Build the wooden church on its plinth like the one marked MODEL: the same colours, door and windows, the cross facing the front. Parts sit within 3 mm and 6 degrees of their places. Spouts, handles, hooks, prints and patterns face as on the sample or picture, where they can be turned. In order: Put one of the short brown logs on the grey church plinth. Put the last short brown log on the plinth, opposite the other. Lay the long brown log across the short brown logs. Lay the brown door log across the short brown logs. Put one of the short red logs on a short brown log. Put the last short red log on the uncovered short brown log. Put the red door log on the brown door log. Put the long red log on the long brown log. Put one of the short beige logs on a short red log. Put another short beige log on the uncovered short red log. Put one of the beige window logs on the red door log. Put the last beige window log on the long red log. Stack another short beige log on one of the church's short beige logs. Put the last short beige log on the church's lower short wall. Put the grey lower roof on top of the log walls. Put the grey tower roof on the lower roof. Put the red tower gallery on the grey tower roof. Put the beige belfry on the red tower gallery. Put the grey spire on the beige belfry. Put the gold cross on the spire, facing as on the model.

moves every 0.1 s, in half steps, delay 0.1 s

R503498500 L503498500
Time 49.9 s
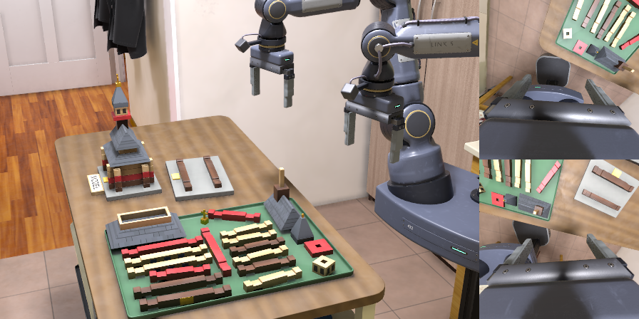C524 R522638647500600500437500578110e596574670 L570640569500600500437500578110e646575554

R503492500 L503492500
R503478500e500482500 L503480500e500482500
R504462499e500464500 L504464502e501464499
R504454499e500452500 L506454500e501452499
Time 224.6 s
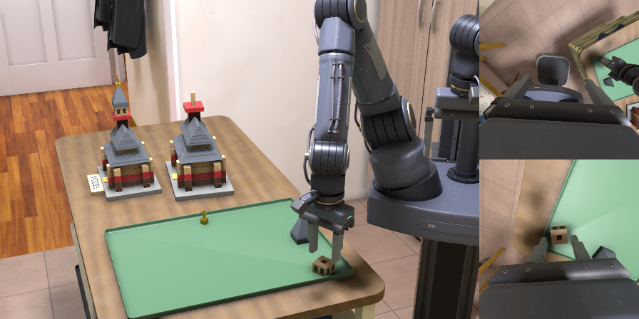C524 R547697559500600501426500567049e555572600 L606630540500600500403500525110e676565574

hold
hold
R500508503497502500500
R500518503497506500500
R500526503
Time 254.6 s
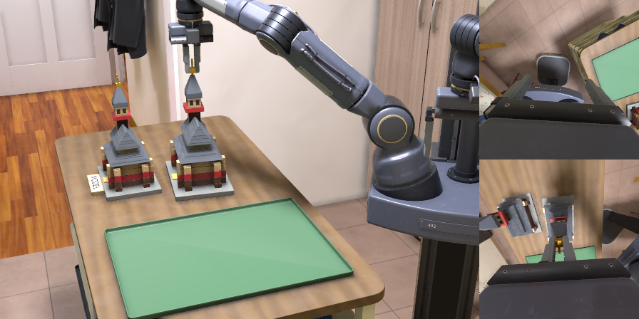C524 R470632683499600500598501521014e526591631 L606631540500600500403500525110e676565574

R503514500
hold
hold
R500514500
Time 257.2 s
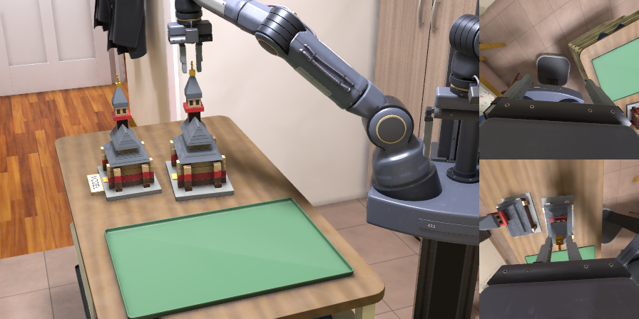C524 R470628683500600500598499521041e527590633 L606630540500600500403500525110e677565574

R549444479
R574468465
R588480460
R586486461e609418468
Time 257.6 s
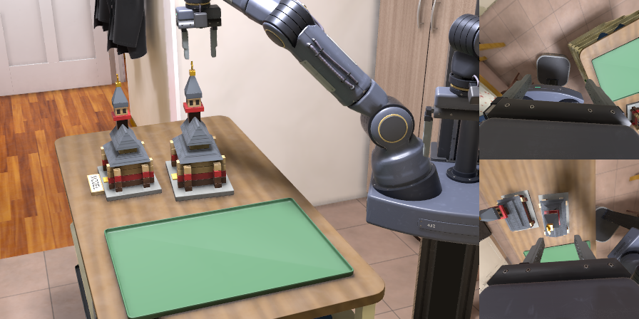C524 R481618677500600500598500521060e538579624 L606630540500600500403500525110e677565574

R566492474
R543496485
R520498492
hold
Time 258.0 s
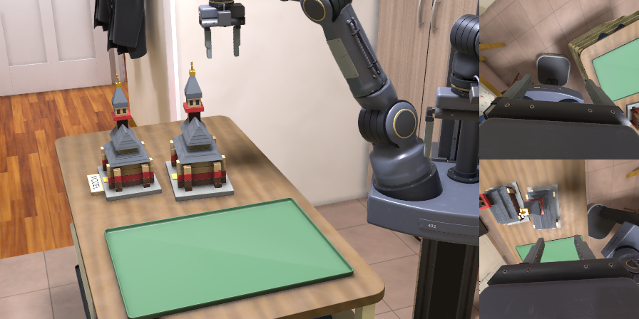C524 R492617672500600500598500521060e553569625 L606630540500600500403500525110e676565574

hold
hold
hold
hold
hold
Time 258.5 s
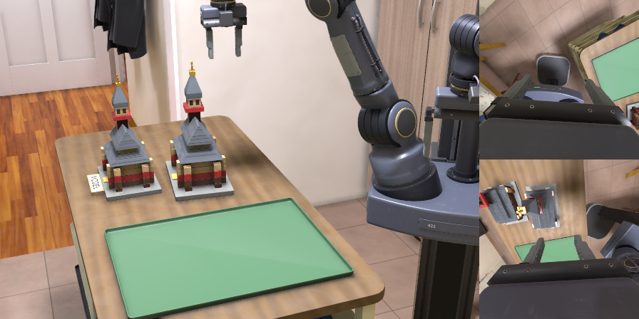C524 R492617672500600500598500521060e553569625 L606630540500600500403500525110e676565574

R504500499
hold
hold
hold
hold
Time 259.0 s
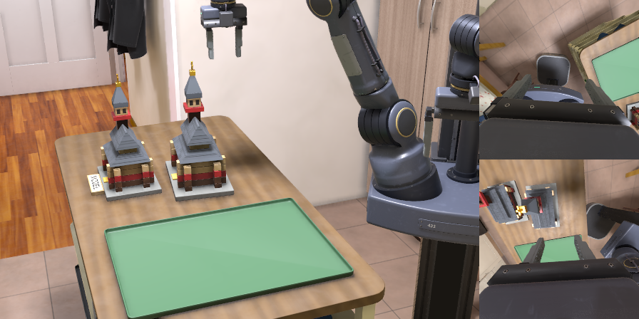C524 R492617672500600500598500521060e554569625 L606630540500600500403500525110e676565574

hold
hold
hold
hold
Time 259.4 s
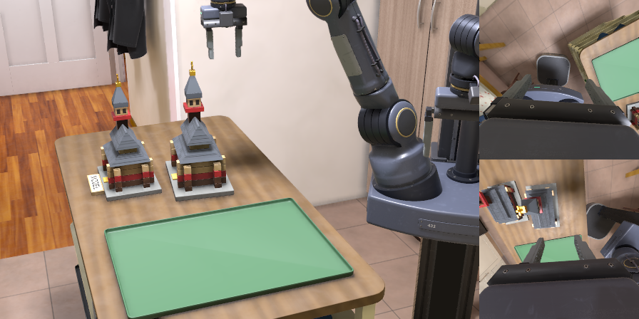C524 R492617672500600500598500521060e554569625 L606630540500600500403500525110e676565574

hold
hold
hold
hold
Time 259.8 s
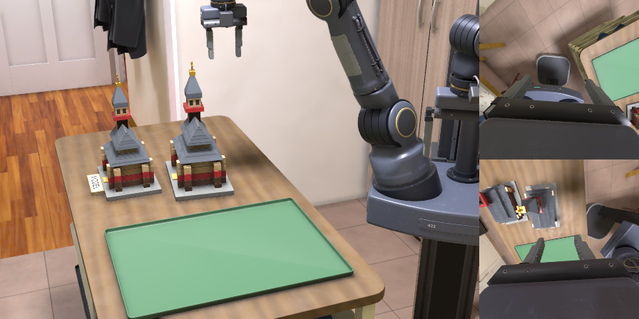C524 R492617672500600500598500521060e554569625 L606630540500600500403500525110e676565574

done
